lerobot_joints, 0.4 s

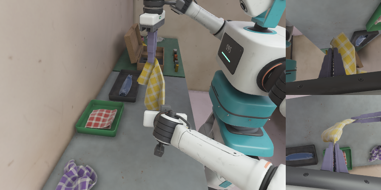R joints 115 4 -84 71 113 -106 -92, 432 23 371, -3 -1 -100, 27 96 -2, 3. L joints 93 75 -109 119 -40 45 104, 368 131 191, 0 -84 -54, 100 2 -2, 3. Torso joints 388. Base. Camera 408 623 624, 7 -81 -58, -99 -12 4
{"right_j1.pos": 115.0, "right_j2.pos": 3.7, "right_j3.pos": -84.0, "right_j4.pos": 70.7, "right_j5.pos": 113.4, "right_j6.pos": -105.9, "right_j7.pos": -92.5, "right_grip.pos": 2, "left_j1.pos": 92.9, "left_j2.pos": 75.4, "left_j3.pos": -109.3, "left_j4.pos": 119.1, "left_j5.pos": -39.8, "left_j6.pos": 44.7, "left_j7.pos": 104.0, "left_grip.pos": 2, "t1.pos": 388.0, "forward.pos": 0.0, "left.pos": 0.0, "turn_left.pos": 0.0}

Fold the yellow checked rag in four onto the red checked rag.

{"right_j1.pos": 114.8, "right_j2.pos": 8.5, "right_j3.pos": -85.6, "right_j4.pos": 80.2, "right_j5.pos": 113.7, "right_j6.pos": -101.5, "right_j7.pos": -71.1, "right_grip.pos": 4, "left_j1.pos": 100.4, "left_j2.pos": 75.4, "left_j3.pos": -109.1, "left_j4.pos": 120.0, "left_j5.pos": -52.0, "left_j6.pos": 52.4, "left_j7.pos": 114.3, "left_grip.pos": 4, "t1.pos": 387.9, "forward.pos": -0.2, "left.pos": 0.0, "turn_left.pos": 0.0}
